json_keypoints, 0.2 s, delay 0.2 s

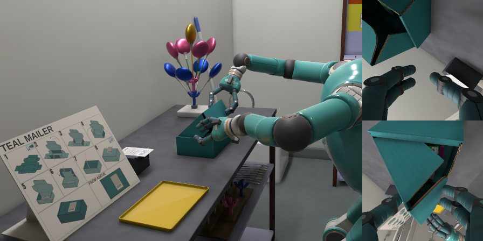R 568 -69 152, 26 63 -73, -95 4 -30, 59, tips 0 -39 146, 12 38 146, -12 35 147. L 563 205 132, 87 -39 -30, 16 80 -59, 22, tips 0 20 145, 12 -19 147, -12 -19 146. Base. Camera 78 1544 593, 37 -89 -28, -93 -37 -6
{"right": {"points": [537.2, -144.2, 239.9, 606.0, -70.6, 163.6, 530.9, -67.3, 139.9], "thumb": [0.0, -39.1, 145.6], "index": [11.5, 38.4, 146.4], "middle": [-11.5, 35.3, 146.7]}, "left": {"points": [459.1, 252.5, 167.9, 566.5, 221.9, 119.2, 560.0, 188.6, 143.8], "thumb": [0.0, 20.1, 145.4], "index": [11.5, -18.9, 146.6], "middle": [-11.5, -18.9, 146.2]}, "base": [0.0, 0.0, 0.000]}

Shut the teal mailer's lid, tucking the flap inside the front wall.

{"right": {"points": [524.1, -143.1, 221.3, 594.9, -69.5, 152.5, 545.7, -67.4, 126.5], "thumb": [0.0, -31.7, 144.7], "index": [11.5, 30.5, 146.3], "middle": [-11.5, 30.4, 145.8]}, "left": {"points": [462.4, 251.3, 169.7, 570.2, 231.4, 116.6, 572.6, 203.9, 148.3], "thumb": [0.0, 20.1, 145.2], "index": [11.5, -19.4, 146.6], "middle": [-11.5, -19.7, 146.8]}, "base": [0.1, 0.1, 0.000]}
